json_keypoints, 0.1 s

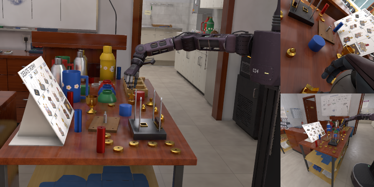R 471 -530 858, 0 0 -100, 85 53 0, 24, tips 13 21 105, 20 58 105, 5 58 105, -8 34 55, -18 33 50. Base. Camera 1244 1039 1245, -45 -86 -23, -89 45 5
{"arm": {"points": [471.8, -529.6, 978.1, 452.5, -541.4, 858.1, 489.9, -517.8, 858.0], "thumb": [12.6, 21.0, 104.6], "index": [20.1, 57.5, 104.9], "middle": [5.4, 58.2, 105.0], "ring": [-7.9, 34.2, 55.0], "little": [-17.6, 32.5, 50.1]}, "base": [0.0, 0.0, 0.000]}

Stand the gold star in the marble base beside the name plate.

{"arm": {"points": [472.5, -530.8, 975.2, 452.9, -542.9, 855.3, 490.8, -519.0, 855.0], "thumb": [12.5, 21.0, 104.7], "index": [20.1, 57.6, 104.8], "ring": [-7.9, 33.9, 55.0], "little": [-17.5, 32.5, 50.3]}, "base": [0.1, -0.1, 0.000]}
